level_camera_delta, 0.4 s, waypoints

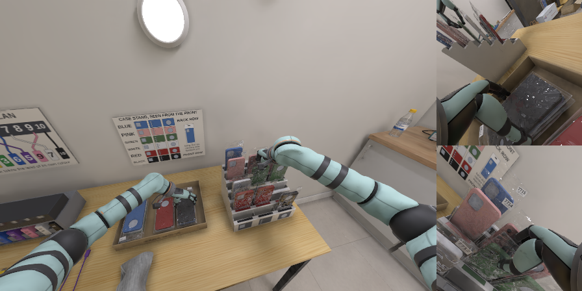R 177 425 455, 1 99 11, -17 -11 98, 10, tips 12 24 105, 20 45 105, 5 46 105. L -161 634 413, 3 100 0, -97 3 -25, 79, tips 13 9 103, 18 -82 106, 3 -83 105. Base. Head 6 32. Camera 675, 0 57 82, 100 1 0

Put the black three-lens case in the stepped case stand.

R500500500500500500523t501489499i500515500m500517499 L500501500500500500485t500492502i500503501m501501500 B500500500 E500501
